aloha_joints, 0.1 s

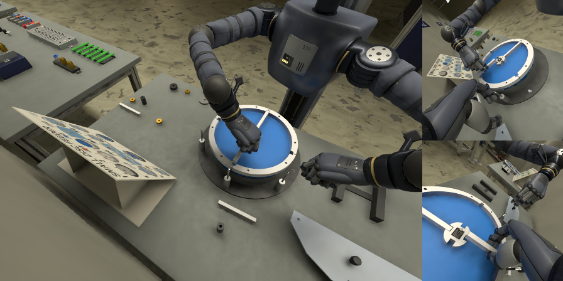R joints 90 5 -87 70 117 -68 -50, 498 132 131, 0 0 -100, -35 94 0, 7, tips 15 35 124, 23 56 125, 6 56 125, -10 42 56, -22 42 51. L joints 71 80 -57 103 119 -81 -52, 441 350 173, 0 0 -100, -26 97 0, 32, tips 15 -23 124, 24 -70 125, 6 -70 125, -10 -40 66, -22 -40 59. Torso joints 604. Base. Camera 812 346 641, -38 -47 -80, -79 61 1
[1.233, 1.401, -0.992, 1.795, 2.083, -1.422, -0.906, 0.33, 0.015, -0.023, 0.124, 0.024, -0.070, 0.125, 0.006, -0.070, 0.125, -0.010, -0.040, 0.066, -0.022, -0.040, 0.059, 1.579, 0.083, -1.513, 1.221, 2.037, -1.186, -0.866, 0.07, 0.015, 0.035, 0.124, 0.023, 0.056, 0.125, 0.006, 0.056, 0.125, -0.010, 0.042, 0.056, -0.022, 0.042, 0.051, 0.604, 0.000, 0.000, 0.000]

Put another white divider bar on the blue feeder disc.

[1.233, 1.401, -0.992, 1.795, 2.083, -1.422, -0.905, 0.33, 0.015, -0.024, 0.124, 0.024, -0.069, 0.125, 0.006, -0.070, 0.124, -0.010, -0.040, 0.066, -0.022, -0.040, 0.059, 1.574, 0.084, -1.513, 1.221, 2.035, -1.184, -0.869, 0.00, 0.017, 0.054, 0.116, 0.021, 0.046, 0.121, 0.005, 0.046, 0.120, -0.010, 0.042, 0.057, -0.022, 0.042, 0.051, 0.604, 0.000, 0.000, 0.000]
